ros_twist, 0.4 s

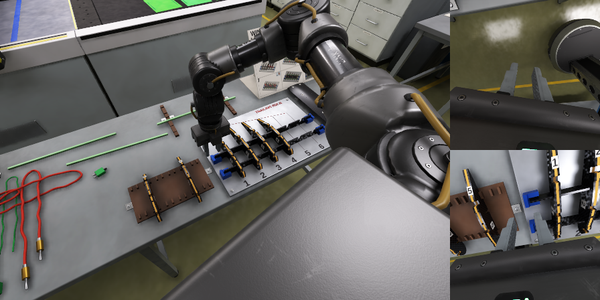R 484 -297 943, 0 0 -100, -19 -98 0, 32. L 367 447 973, 0 0 -100, -53 -85 0, 26. Base. Camera 108 -48 1524, 48 -39 -79, -63 -78 0

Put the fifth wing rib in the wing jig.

right_twist: {linear: {x: 0.050, y: 0.191, z: 0.000}, angular: {x: 0.00, y: 0.00, z: 0.00}}
right_gripper: {position: 0.032}
left_twist: {linear: {x: 0.000, y: 0.000, z: 0.000}, angular: {x: 0.00, y: 0.00, z: 0.00}}
left_gripper: {position: 0.026}
cmd_vel: {linear: {x: 0.000, y: 0.000}, angular: {z: 0.000}}
